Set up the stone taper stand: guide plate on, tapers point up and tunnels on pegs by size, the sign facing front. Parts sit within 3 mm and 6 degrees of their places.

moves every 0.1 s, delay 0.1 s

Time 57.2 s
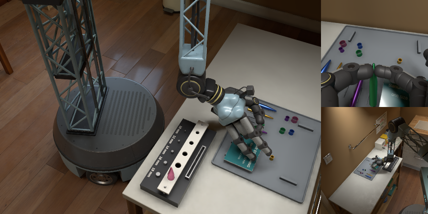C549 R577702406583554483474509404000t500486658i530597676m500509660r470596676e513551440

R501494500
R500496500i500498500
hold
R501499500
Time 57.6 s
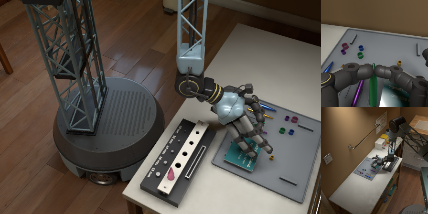C549 R577700405583553484475510404000t500486658i530595676m500509660r470595676e511550439

hold
hold
R499494500499500500500
R497487500499501499500
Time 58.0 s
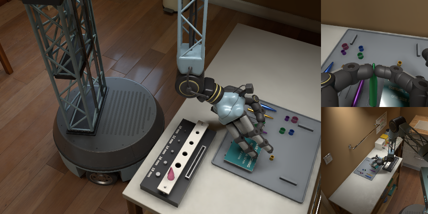C549 R577700405583553484475510404000t500486658i530595676m500509660r470595676e511550439

R491482497499503498500
R482482494499506497500
R472486490497511495500e490494496
R462489487495514493500e489502492
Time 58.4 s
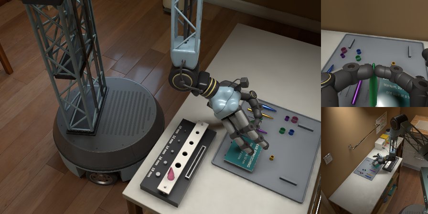C549 R572693404584550477469509405000t500486658i530595676m500509660r470595676e509545439

R452491484494518491500
R446490480493520490500
R441490478491522490500
R440489478490523491500
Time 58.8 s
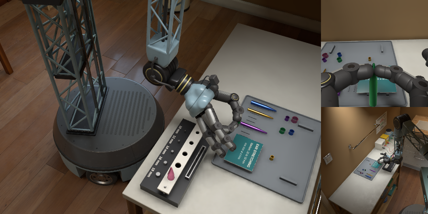C549 R552688396580537452447506416000t500486658i530595676m500509660r470595676e502547434

R439489478489524491500e477523481
R440489477488523492500e478524482
R444491479488521493500e478524483
R450491480489519494500e478524485
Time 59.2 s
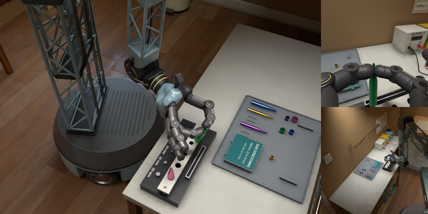C549 R527683386563519425423501436000t500486658i530595676m500509660r470595676e493554427

R460495483490516495500
R471498483491513496500
R485505483490509496500
R495510483490505495500
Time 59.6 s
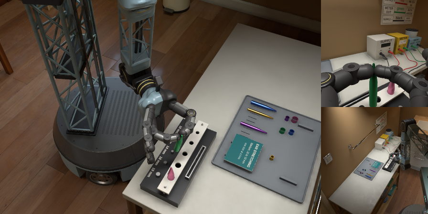C549 R511681378547505412412499453000t500486658i530595676m500509660r470595676e485562421

R501511486492502496500
R502508490494501497500
R502504496
hold
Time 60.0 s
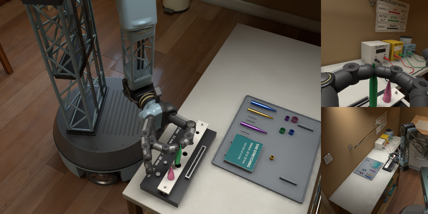C549 R511685373544493411410499456000t500486658i530595676m500509660r470595676e484574419

hold
hold
R500500500500500499500
R500502499501500498500
R499504499501500497500
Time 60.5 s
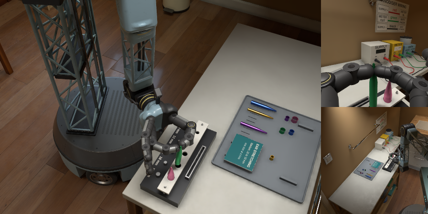C549 R512685373544492411410500456000t500486658i530595676m500509660r470595676e484576419

R499505499501499497500
R500505500
R500505500500500499500
R500505501
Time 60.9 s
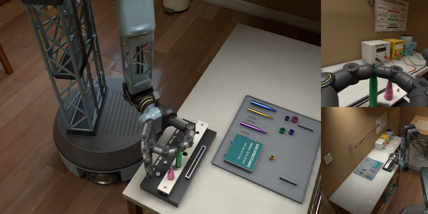C549 R511687372545492411411503455000t500486658i530595676m500509660r470595676e483578419

R499506501
R499505501
R499505502
R499504502
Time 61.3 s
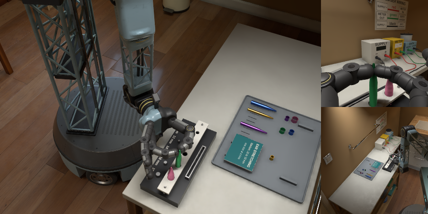C549 R511689373544492411411504455000t500486658i530595676m500509660r470595676e482581418

R499505502
R499505502
R499505503
R499505503
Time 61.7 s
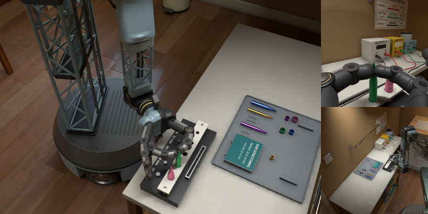C549 R511691374544491411411504455000t500486658i530595676m500509660r470595676e482583418

R499505502
R499505502
R499505501
R500506501
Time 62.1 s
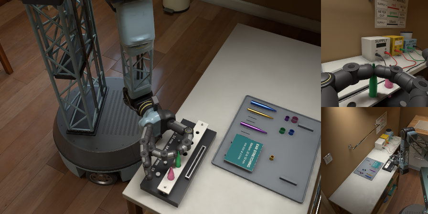C549 R510694374544491411411504455000t500486658i530595676m500509660r470595676e482585418

R500506500
R500506500
R500505500
R500505500
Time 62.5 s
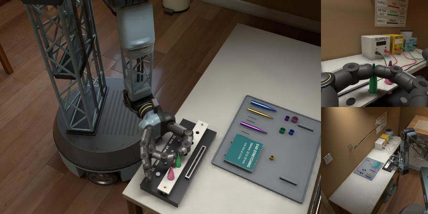C549 R510696374544491411411504455000t500486658i530595676m500509660r470595676e482588418

R500504500
R500503500
hold
R500500500
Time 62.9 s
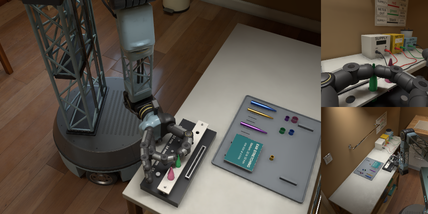C549 R511697374544491411411504455000t500486658i530595676m500509660r470595676e482589418

hold
hold
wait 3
R500499501t500504498m500494497
Rt500501500m500499500
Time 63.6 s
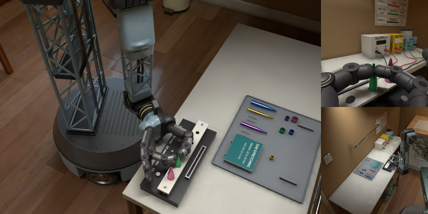C549 R511697374544492411411504455000t500486658i530595676m500509660r470595676e482589418

R500498500t500499500m500501500
R500497500
R499493500t500498500m500501500
R500489501t500498500i500502499m500502500r500502499
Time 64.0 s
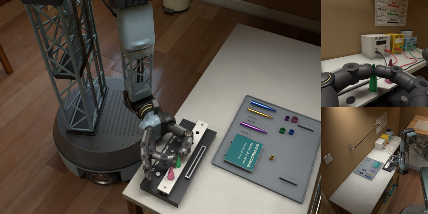C549 R511697374544492411411504455001t500486658i530595676m500510660r470595676e482588418

R502485502501500500500t500495500i500511495m500506500r500511494
R505485505502499501500t500495500i500516491m500507500r500518490
R509488512504499503500i500517490r500520488
R515493519506498506500t500498500i500516489r500518488
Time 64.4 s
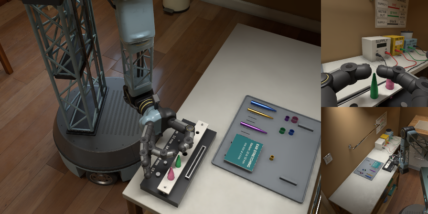C549 R511691375545493411411504455009t500482658i530604672m500515660r470604672e483582418

R522496526508497508500i500512492r500513490
R527498532511496510500i500509493
R533498539514495511500i500506495r500503497
R538498545515493513500r500504497
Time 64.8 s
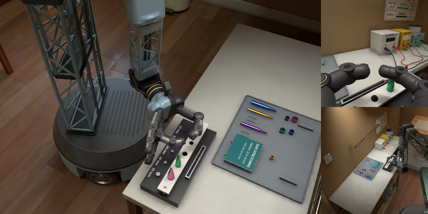C549 R520690385548508413412500452014t500480658i530621660m500517661r470622660e489571422

R541498548516492514500
R542498549517491514500r500503497
R542497549517490513500i500501499
R542498549517489513500
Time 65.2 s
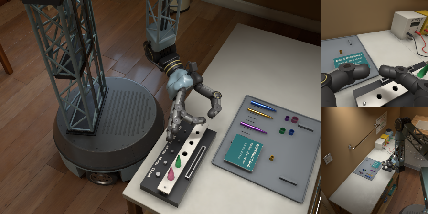C549 R536690404552536423418495443014t500480658i530624658m500517661r470624657e500553431

R542498548517488512500e517453531
R542498548518487511500
R542498549518487511500
R542499548517486510500
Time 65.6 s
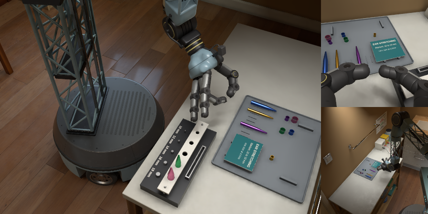C549 R554690425555561443429498429014t500480658i530624657m500517661r470624657e507535443

R543499547517485509500
R542499546517485508500
R542498545517485507500
R541499545517485506500
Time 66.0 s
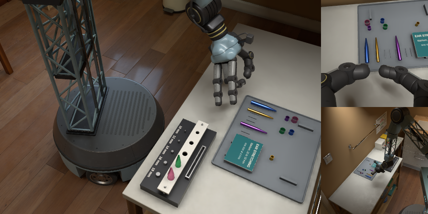C549 R571690446554578470444507417014t500480658i530625657m500517661r470624657e510524452

R538499541516486504500
R533500535514488503500
R527503527511490502500
R522507520509492501500
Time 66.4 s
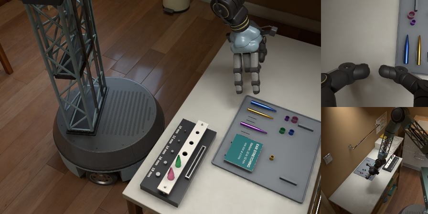C549 R586691464552586498459522411014t500480658i530625657m500517661r470624657e509524451

R514515513506495500500
R508520506504497499500
R504519502
R501514499
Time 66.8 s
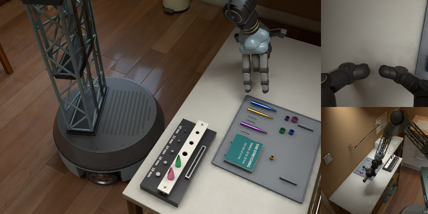C549 R593696472550586510467530410014t500480658i530625657m500517661r470624657e510533446

R499507499
R500503500
hold
hold
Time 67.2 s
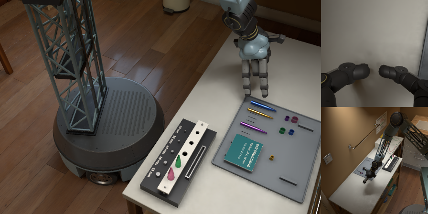C549 R593700471551586511467531411014t500480658i530625657m500517661r470624657e510537444

R500505499
R500510499
R501515499
R503516499
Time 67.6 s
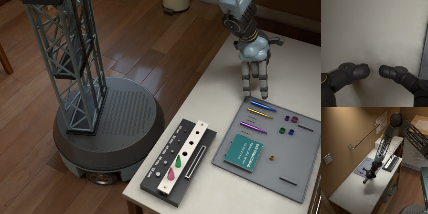C549 R593702471551586511467530411014t500480658i530625657m500517661r470624657e511539443

R506511497
R510505494
R511501494
R509499495
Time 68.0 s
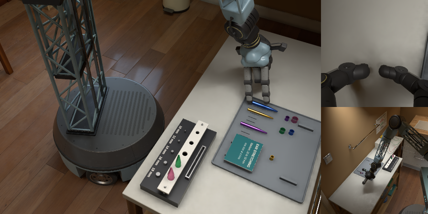C549 R596707469551586511467530411014t500480658i530625657m500517661r470624657e512544442

R504494497
R500490499500500501500
R498491497499500503500
R500495493497500505500
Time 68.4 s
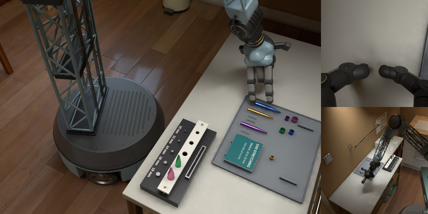C549 R598704468550586511467530411014t500480658i530625657m500517661r470624657e513543443

R501500488495500508500
R502503484494499511500
R503505480493499513500
R503506477493499515500
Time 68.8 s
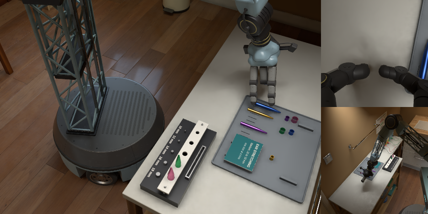C549 R598704463539592505465520409014t500480658i530625657m500517661r470624657e521536454

R503507472492499517500
R504509464492498518500e540510547
R505510458494498518500e530521528
R504511454498498516500e517528506
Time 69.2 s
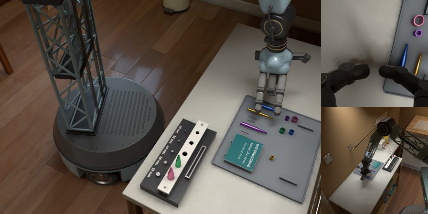C549 R599708450517598497464503407014t500480658i530625657m500517661r470624657e537536472

R503510459501497512500
R502510468502497508500
R502509478501498505500
R501509488
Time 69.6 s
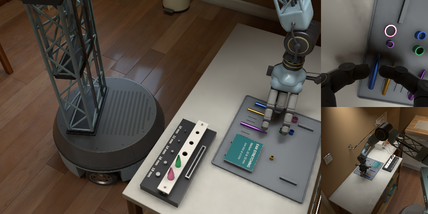C549 R600712434502600499467499405014t500480658i530625657m500517661r470624657e541547471

R501507495500500501500
hold
hold
hold
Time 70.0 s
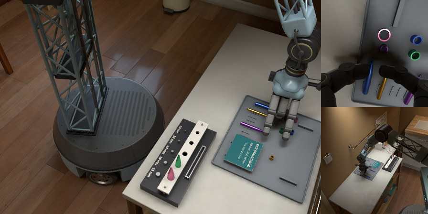C549 R600714432500600499468499405014t500480658i530625657m500517661r470624657e541552469

R500500501
R500503501
R500505501500499499500
R501506502
R501505501
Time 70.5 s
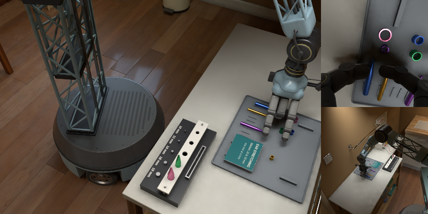C549 R600715433501600499468499405014t500480658i530625657m500517661r470624657e541553469

R501505501500499500500
R500505500
R500505500
R500505500
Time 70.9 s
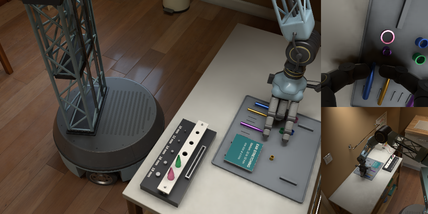C549 R601717433501600499469499405014t500480658i530625657m500517661r470624657e542555469

R500505501
R500505501
R500499500
hold
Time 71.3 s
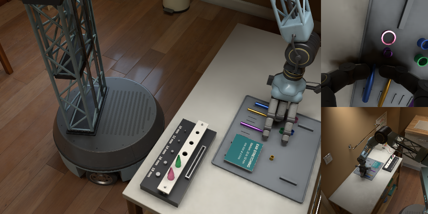C549 R601719433501600499469500405013t500481657i530625657m500517661r470624657e542556469

hold
hold
R500500500
hold
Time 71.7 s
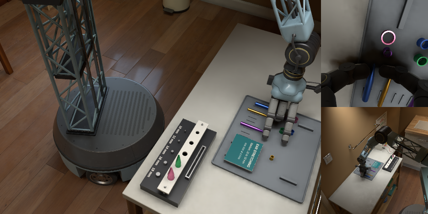C549 R601718433501600499469499405014t500480658i530625657m500517661r470624657e542555469

Rt500503500m500496499
R499500501t500505500m500494499
hold
R499500501t500504500m500495500
R499499500499500499500t500504500m500495500
R499497501498500496500m500495500
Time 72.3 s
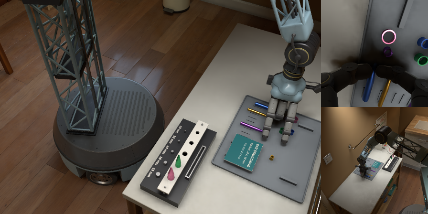C549 R600718433501600499469499405004t500484658i530625657m500512660r470624657e542555469

R498494501496500493500t500500499m500499499
R497491501494500489500t500501498i500497503m500497498r500497503
R496488502493500485500t500503497i500493506m500495496r500493506
R494487503491500482500t500504497i500493506m500494497
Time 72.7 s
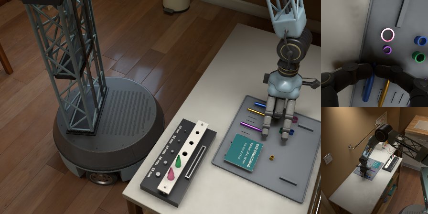C549 R600716433510599494469497405001t500485658i530624657m500510660r470624657e541550469

R493486503490500481500t500505497i500492506m500494497r500492506
R493487504489501480500i500492506r500492506
R492487505489501480500t500505497i500492506r500492506
R490488505489500480500i500492505m500494497r500492505
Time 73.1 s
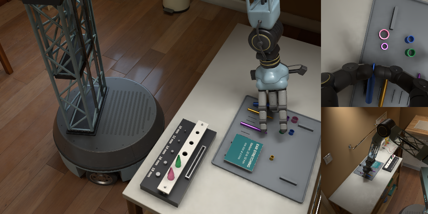C549 R598711434536591480468492406000t500485658i530615665m500509659r470615665e536540469

R490489505489500479500i500492505r500492505e496505491
R489491505490500479500i500492505r500492505e498513489
R489492506490500480500i500492505r500492505e500520488
R489493506490500481500i500492504r500493504e501525487
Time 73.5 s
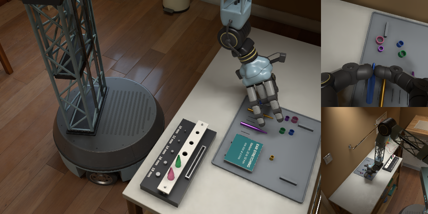C549 R595705436560573468465488407000t500485658i530606671m500509659r470605671e535541466

R490494505491500483500e501527487
R494495503494500489500i500496502e501517493
R498494501i500496502r500498501e500505498
R500493500e498497499
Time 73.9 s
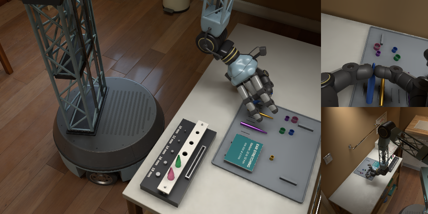C549 R591702438574555460462485409000t500485658i530598675m500509659r470599675e535549462

R500495500e499495501
hold
hold
hold
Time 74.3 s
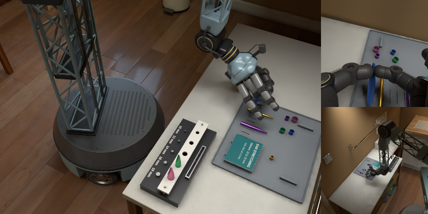C549 R591700438574553460462485409000t500485658i530595676m500509659r470598675e535547463

hold
R499494500
R497488499500501499500
R492483495500503498500
R485482490500506497500
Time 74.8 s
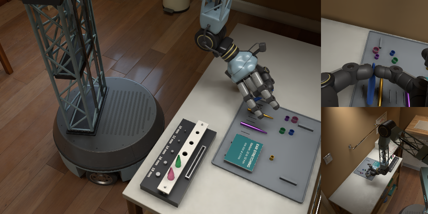C549 R590698438574553460461485409000t500485658i530595677m500509659r470598675e534545463

R476486484499509495500
R467491479498513493500
R458493474497516491500
R451492470496519490500
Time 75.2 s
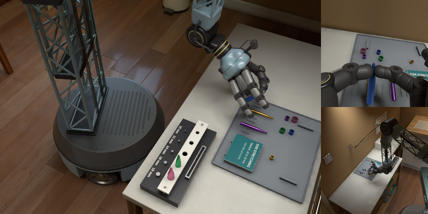C549 R581692432572548450449487415000t500485658i530595677m500509659r470598675e530543459

R446492467495521489500
R446491465494522489500e487522478
R445492465493523489500
R445491465492523490500
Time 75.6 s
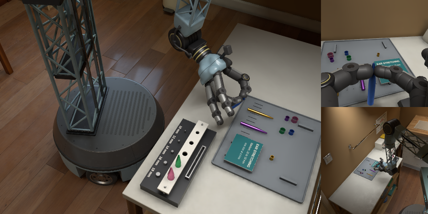C549 R559688418561535429426492433000t500486657i530595677m500509659r470598675e524550449

R445492465491523491500
R446491464490523492500
R449492466490522493500
R453493468490521494500
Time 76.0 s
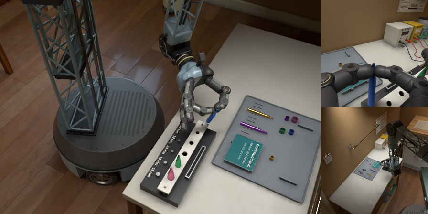C549 R536684403538519410408496460000t500486657i530595677m500509659r470598675e516558440

R460496471491518495500
R469499474491514496500
R481505477490509497500
R490510479489505498500
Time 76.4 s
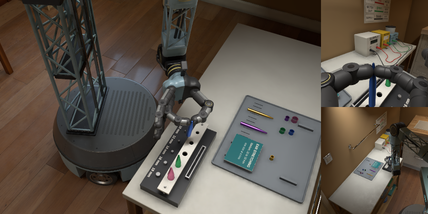C549 R519681390515504401401500485000t500486657i530595677m500509659r470598675e509566433

R497511484491503499500
R500508489494501499500
R501504495
hold
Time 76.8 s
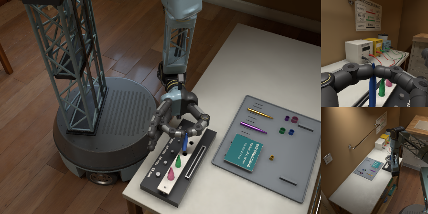C549 R516685383510492401401501489000t500486657i530595677m500509659r470598675e508577431

R500500500500500500500
hold
hold
R500502499
R500503498501500499500
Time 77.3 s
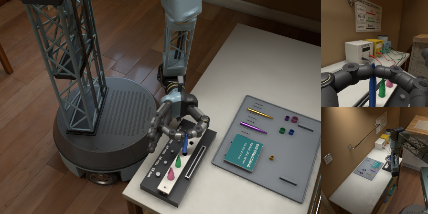C549 R516685383511491401401501489000t500486657i530595677m500509659r470598675e508578431

R500505498
R500505499500500499500
R500506500500500499500
R500505500
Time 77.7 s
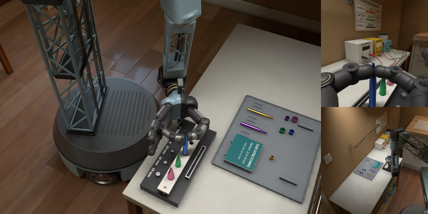C549 R516688382510491401401502489000t500486657i530595677m500509659r470598675e508579431

R500505501
R500505502
R500505503
R500505503
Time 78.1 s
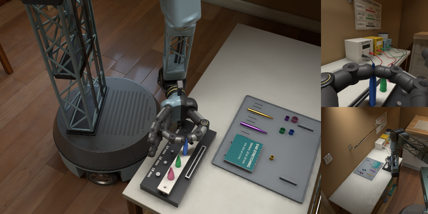C549 R516690383510491401401503489000t500486657i530595677m500509659r470598675e508582431

R499505503
R499505503
R500505503
R500505503
